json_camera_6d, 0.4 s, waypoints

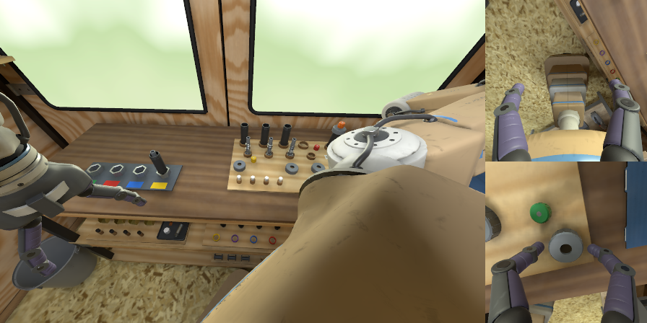R 438 75 642, 0 71 71, 93 26 -26, 66, tips 0 -42 146, 0 41 146. L -254 121 286, 0 71 71, 62 -56 56, 126, tips 0 75 146, 0 -74 147. Base. Head -52 45. Camera 541, 0 -70 -71
{"right": {"position": [0.438, 0.075, 0.642], "rotation": [0.362, -0.662, 0.656, 0.932, 0.255, -0.258], "gripper": 0.066, "thumb": [0.000, -0.042, 0.146], "index": [0.000, 0.041, 0.146]}, "left": {"position": [-0.254, 0.121, 0.286], "rotation": [-0.788, -0.436, 0.435, 0.616, -0.558, 0.556], "gripper": 0.126, "thumb": [0.000, 0.075, 0.146], "index": [0.000, -0.074, 0.147]}, "base": [0.000, 0.000, 0.000], "head": [-0.907, 0.786]}

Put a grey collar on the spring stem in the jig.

{"right": {"position": [0.439, 0.080, 0.646], "rotation": [0.362, -0.663, 0.655, 0.932, 0.254, -0.258], "gripper": 0.062, "thumb": [0.000, -0.040, 0.145], "index": [0.000, 0.039, 0.146]}, "left": {"position": [-0.254, 0.122, 0.286], "rotation": [-0.788, -0.436, 0.435, 0.616, -0.559, 0.555], "gripper": 0.126, "thumb": [0.000, 0.075, 0.146], "index": [0.000, -0.074, 0.147]}, "base": [0.000, 0.000, 0.000], "head": [-0.906, 0.786]}
